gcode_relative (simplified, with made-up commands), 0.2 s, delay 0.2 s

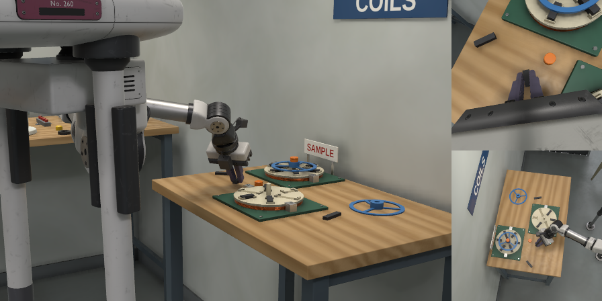R 788 134 27, 55 16 -82, 29 -96 1, 13. Base. Camera -518 -915 441, 75 63 -20, 64 -77 0

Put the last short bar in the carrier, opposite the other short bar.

G91 G1 X-5.2 Y-36.3 Z12.8 A0.1 B0.0 C-7.3 S0.0
